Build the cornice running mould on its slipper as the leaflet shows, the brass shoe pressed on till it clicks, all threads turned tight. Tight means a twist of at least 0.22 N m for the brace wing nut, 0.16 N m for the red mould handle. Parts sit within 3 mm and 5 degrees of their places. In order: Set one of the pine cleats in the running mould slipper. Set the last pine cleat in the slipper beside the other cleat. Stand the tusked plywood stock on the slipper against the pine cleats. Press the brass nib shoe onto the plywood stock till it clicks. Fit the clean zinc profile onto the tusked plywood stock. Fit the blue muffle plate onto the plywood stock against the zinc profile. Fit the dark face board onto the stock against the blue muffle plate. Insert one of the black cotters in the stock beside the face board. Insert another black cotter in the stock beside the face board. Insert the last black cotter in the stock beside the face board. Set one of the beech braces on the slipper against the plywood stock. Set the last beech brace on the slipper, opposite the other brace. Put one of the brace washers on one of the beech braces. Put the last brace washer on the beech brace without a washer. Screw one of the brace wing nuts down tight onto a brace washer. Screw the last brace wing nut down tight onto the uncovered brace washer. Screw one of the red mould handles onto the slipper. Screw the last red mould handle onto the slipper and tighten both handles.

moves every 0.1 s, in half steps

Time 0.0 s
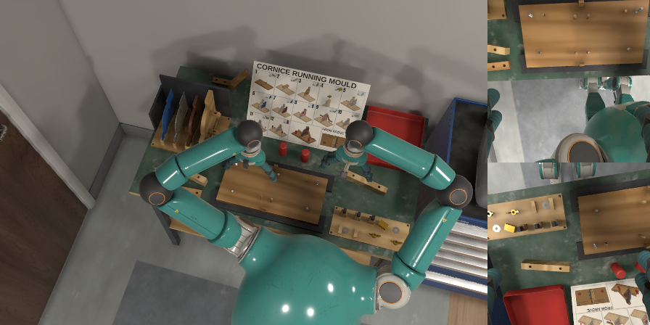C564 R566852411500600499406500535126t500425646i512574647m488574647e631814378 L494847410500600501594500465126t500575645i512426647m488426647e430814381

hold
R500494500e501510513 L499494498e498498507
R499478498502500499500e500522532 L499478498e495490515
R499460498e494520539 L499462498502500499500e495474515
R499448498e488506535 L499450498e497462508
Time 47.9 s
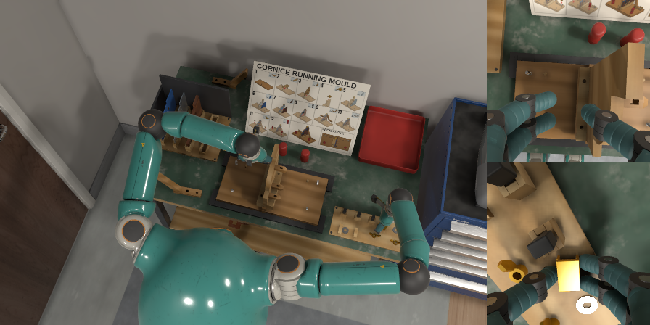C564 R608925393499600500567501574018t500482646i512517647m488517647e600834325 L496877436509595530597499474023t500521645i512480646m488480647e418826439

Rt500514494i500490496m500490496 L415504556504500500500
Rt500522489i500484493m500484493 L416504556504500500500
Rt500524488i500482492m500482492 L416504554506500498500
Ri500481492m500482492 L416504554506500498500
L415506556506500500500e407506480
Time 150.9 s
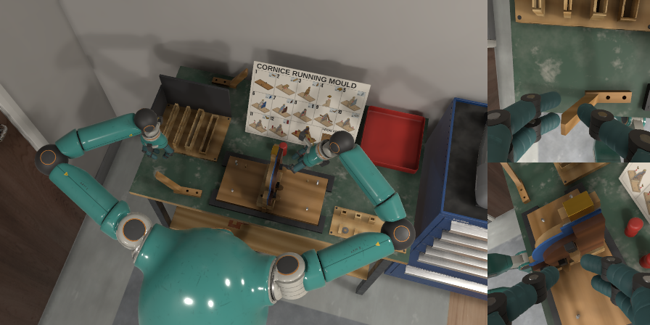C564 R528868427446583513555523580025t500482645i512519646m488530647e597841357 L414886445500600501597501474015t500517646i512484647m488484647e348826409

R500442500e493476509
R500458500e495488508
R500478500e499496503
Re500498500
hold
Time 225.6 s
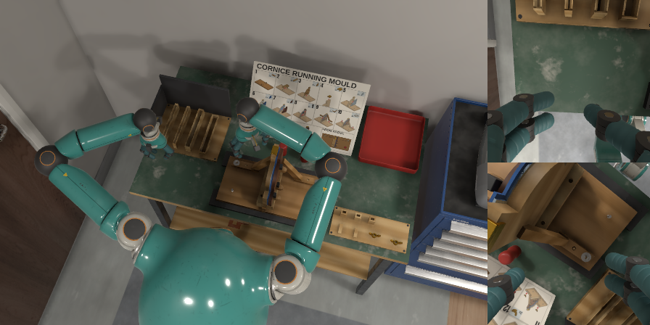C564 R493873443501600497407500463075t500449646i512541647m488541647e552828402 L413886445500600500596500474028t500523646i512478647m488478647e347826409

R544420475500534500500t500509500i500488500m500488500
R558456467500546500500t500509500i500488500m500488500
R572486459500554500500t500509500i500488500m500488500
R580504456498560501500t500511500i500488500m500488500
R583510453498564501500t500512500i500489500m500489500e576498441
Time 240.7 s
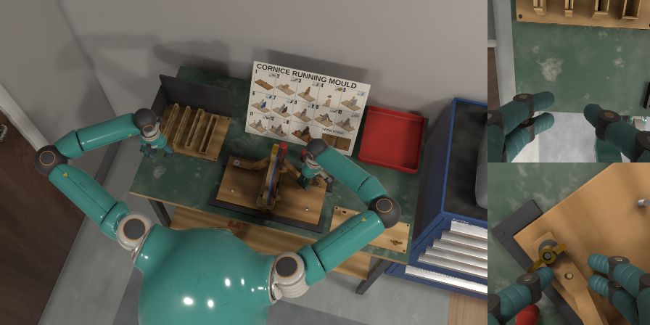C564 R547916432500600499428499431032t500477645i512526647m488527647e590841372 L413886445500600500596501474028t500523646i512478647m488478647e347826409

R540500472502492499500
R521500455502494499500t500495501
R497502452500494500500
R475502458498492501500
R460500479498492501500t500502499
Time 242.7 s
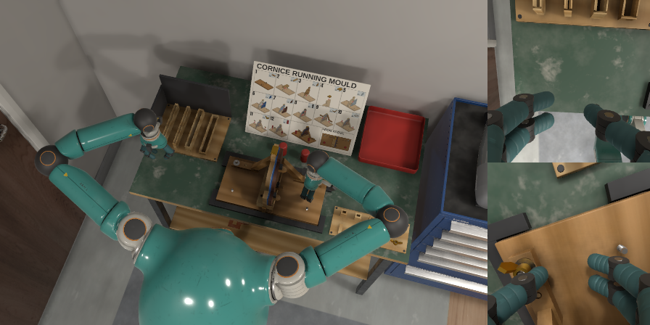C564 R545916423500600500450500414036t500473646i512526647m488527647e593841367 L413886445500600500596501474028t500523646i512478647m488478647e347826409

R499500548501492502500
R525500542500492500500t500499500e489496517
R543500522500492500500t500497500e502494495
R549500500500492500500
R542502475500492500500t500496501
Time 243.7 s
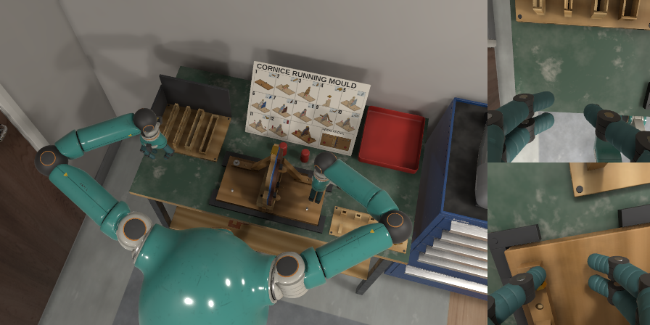C564 R551916421500600500463500407040t500469646i512526647m488527647e595840362 L413886445500600500596501474028t500523646i512478647m488478647e347826409

R459498522500492500500t500505499
R473498540500492500500t500504499
R499500548500490500500
R523502543500490500500e491502516
R541502523500492500500t500497501e502496495
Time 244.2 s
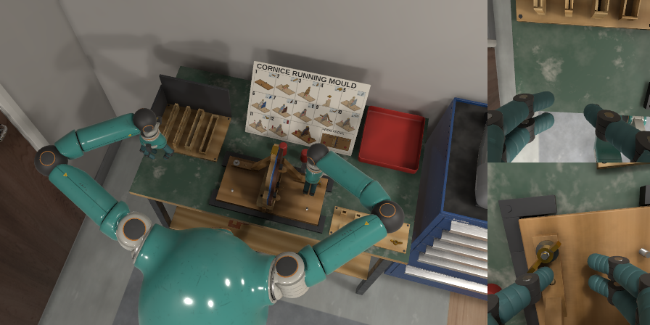C564 R547916429500600500470500404032t500477644i512526647m488527647e592842370 L413886445500600500596501474028t500523646i512478647m488478647e347826409

R545500504500494500500t500496501e511494479
R530500495500496500500t500496501
R514500497t500496501
hold
hold
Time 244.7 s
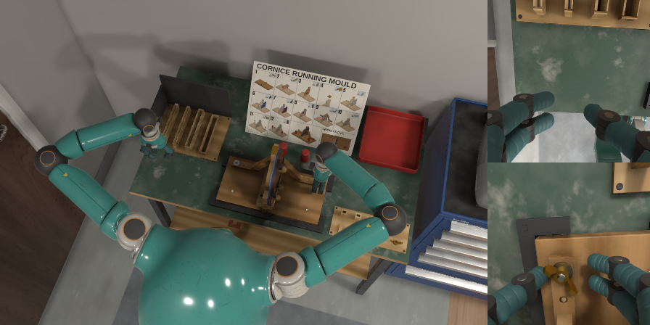C564 R553916430500600500474500404038t500471646i512526647m488527647e593841367 L413886445500600500596501474028t500523646i512478647m488478647e347826409

Rt500501500m500491500
Rt500507500m500492502
Rt500511499m500492502
Rt500515498m500490500
Rt500515496m500488498
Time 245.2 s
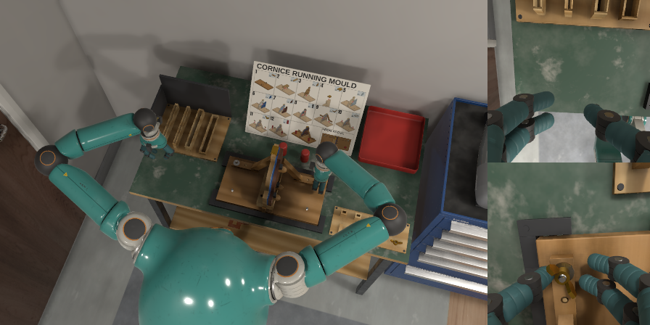C564 R553916430500600500473500404025t500478646i512526647m488516648e593841367 L413886445500600500596501474028t500523646i512478647m488478647e347826409

Rt500513496
R499500496t500508496
Rt500503497
Rt500496498
Rt500492499m500498500
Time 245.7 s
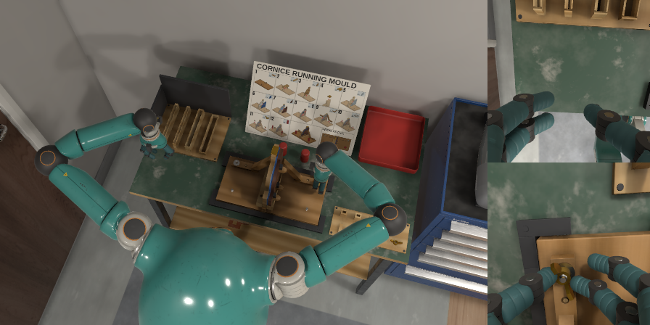C564 R553916430500600500474500404021t500479644i512526647m488508647e593841367 L413886445500600500596501474028t500523646i512478647m488478647e347826409

Rt500489500m500499500
Rt500490502
Rt500499502
R498500501500510500500t500504502
R496500501500528500500
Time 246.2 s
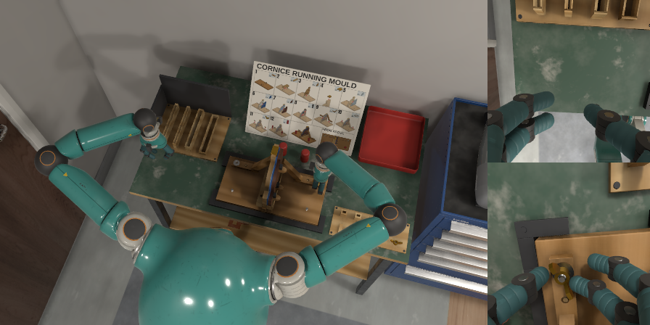C564 R553916429500600500468500405026t500473646i512526647m488508647e593841367 L413886445500600500596501474028t500523646i512478647m488478647e347826409

R494500500500548500500t500504500
R492500501500570500500
R490500502500582500500e495496508
R491500504500588500500m500499499e496492506
R491500504501588502500t500502500
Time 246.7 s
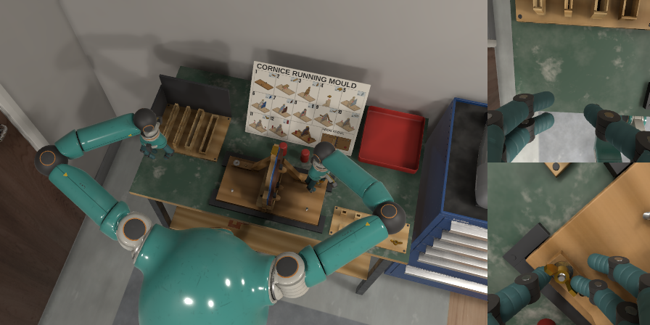C564 R551916430500600499415500448026t500475646i512526647m488509647e592841369 L413886445500600500596501474028t500523646i512478647m488478647e347826409

R491500505501590502500t500504499m500498498
R492500507500590500500t500505499m500496498
R495500508500590500500t500507498m500495498
R495500508500590500500t500508498m500493498e495494508
R495500508500590500500e496492506
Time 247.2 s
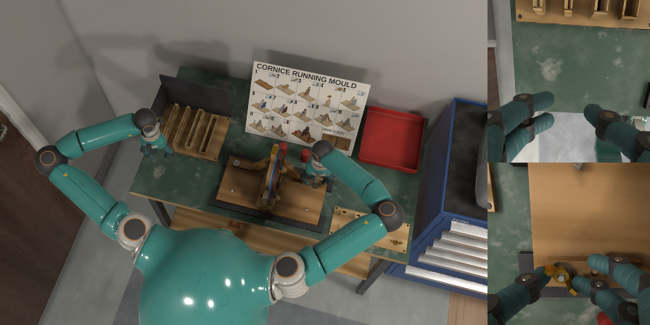C564 R550916431500600499404500527026t500475646i512526647m488510647e591841370 L413886445500600500596501474028t500523646i512478647m488478647e347826409

R495500510500582500500t500502500m500497500e496494506
R497500510500572500500t500503499m500496499
R498500507500560500500t500506498m500494498
R500500506502552499500t500510497m500491497
R500500504502538499500t500514496m500489496
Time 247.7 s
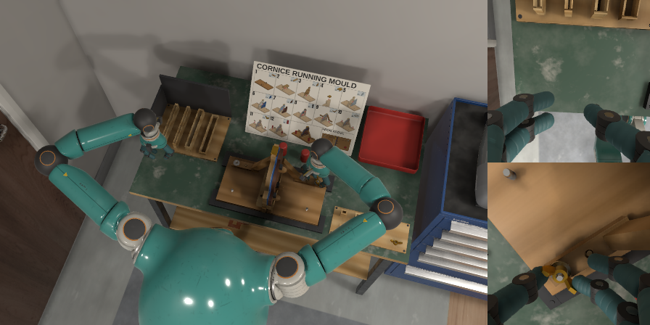C564 R550916432500600499433501574029t500472646i512526647m488510648e591840372 L413886445500600500596501474028t500523646i512478647m488478647e347826409

R499500503501520502500t500517495m500488495
hold
hold
R498500501500488500500t500502500m500499500
R497496499500474500500t500499500
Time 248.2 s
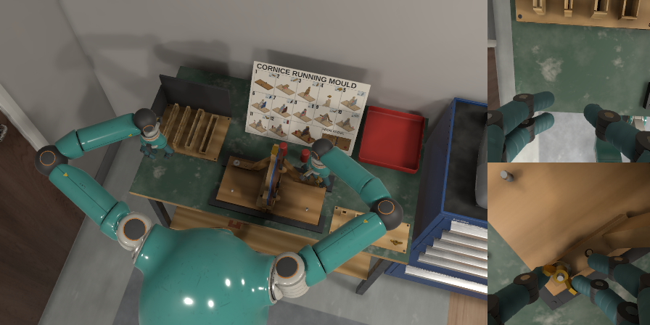C564 R550916432499600499431500572028t500473646i512526647m488510648e591840371 L413886445500600500596501474028t500523646i512478647m488478647e347826409

R499478498501470502500t500498500i500502500m500501500
R502456495501478502500t500498500m500503500
R521444481500502500500i500499500
R542444465500526500500t500501500i500497500m500509500
R564456450500548500500t500504499i500496500m500512499
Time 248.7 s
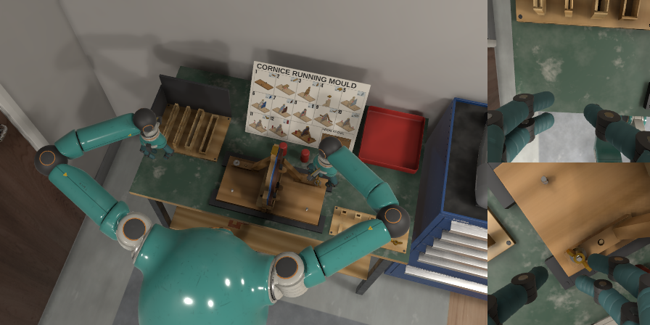C564 R556904427499600500432499573032t500472646i512526647m488516648e594836364 L413886445500600500596500474028t500523646i512478647m488478647e347826409

R577468438500560500500e526470413
R580474435498564501500
R582472434498566501500
R584474434497564499500m500501500
R584474434497564499500
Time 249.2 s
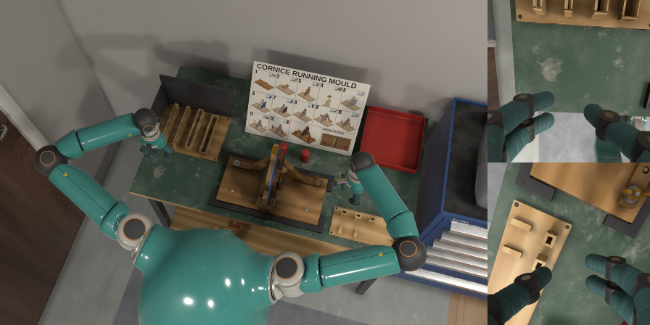C564 R578896409499600500486500599032t500475645i512524647m488524647e599830340 L413886445500600500596500474028t500523646i512478647m488478647e347826409

R582474434500564500500
R582474434500564500500
R582474434498564501500
R582474434497564499500
R582474434499564498500
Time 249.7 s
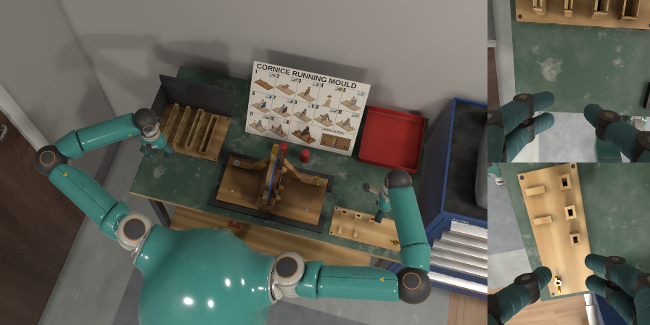C564 R600889392499600500545500589032t500475645i512524647m488524647e598827318 L413886445500600500596500474028t500523646i512478647m488478647e347826409

R582472434500564500500
R582472434500564500500e487502449
R577480438497562499500
R563504448497550499500
R546534463499536498500
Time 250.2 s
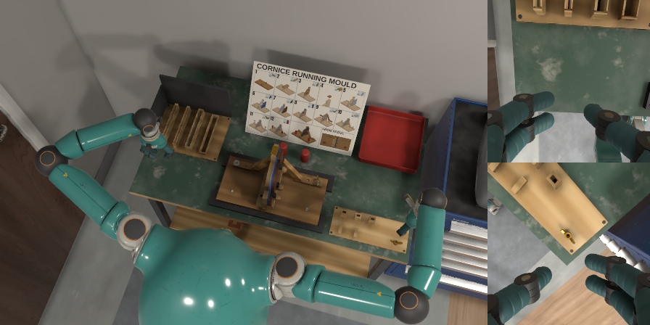C564 R620886376499600500584501554032t500475645i512524647m488524647e595827306 L413886445500600500596500474028t500523646i512478647m488478647e347826409

R523570482499520498500
R507596495
R500604500
R500596500
R498576501
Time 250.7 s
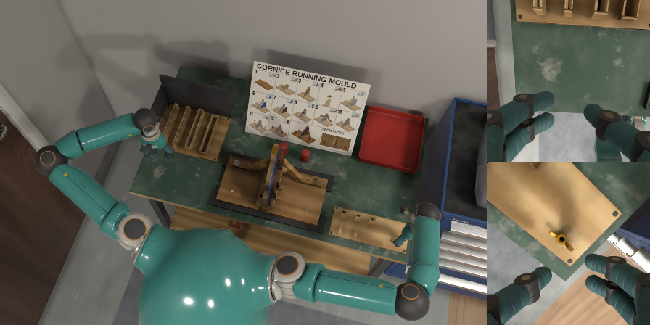C564 R622911374499600499587501548032t500475645i512524647m488524647e596827308 L413886445500600500596501474028t500523646i512478647m488478647e347826409

R498556501
R500528500
R500510500
hold
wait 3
R501498502
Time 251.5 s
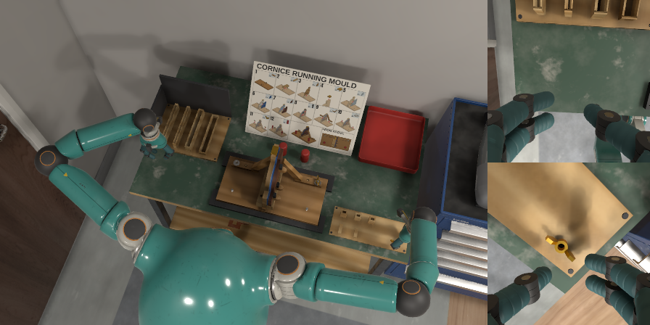C564 R622917374500600500587501549032t500475645i512524647m488524647e597828310 L413886445500600500596501474028t500523646i512478647m488478647e347826409

hold
hold
hold
R500510500501498502500t500504500i500495500m500495500
R503520501501496502500
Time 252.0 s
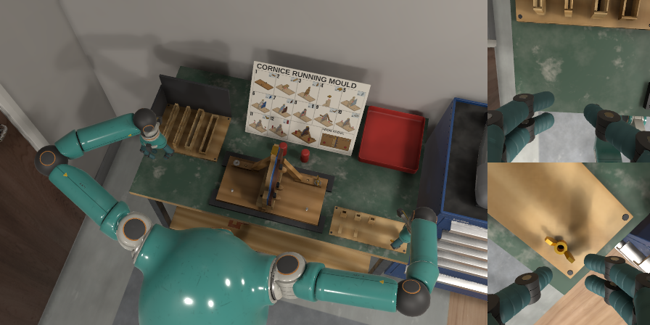C564 R622918374499600500587501549028t500477645i512522647m488522647e597828310 L413886445500600500596501474028t500523646i512478647m488478647e347826409

R503526501t500504500i500495500m500495500
R500526500t500501500i500498500m500499500
R500524500t500505499i500496499m500496499
R500518500t500501500i500499500m500499500
Rt500504499i500496499m500496499
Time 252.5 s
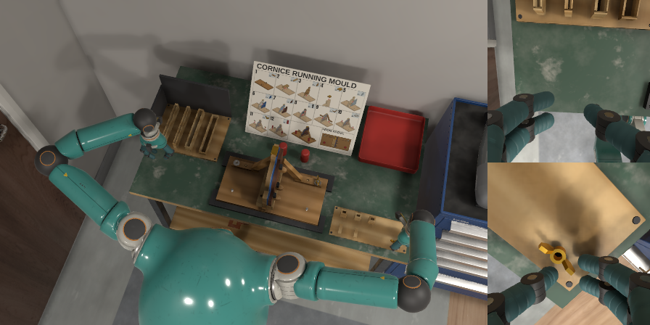C564 R622924375499600500587501550019t500481645i512517646m488518646e598829313 L413886445500600500596501474028t500523646i512478647m488478647e347826409

R500502500t500500501i500501500m500501500
Rm500501500
hold
Rt500502501i500498501
Rt500507497i500495498
Rt500507497i500495498
Rt500507497i500495498
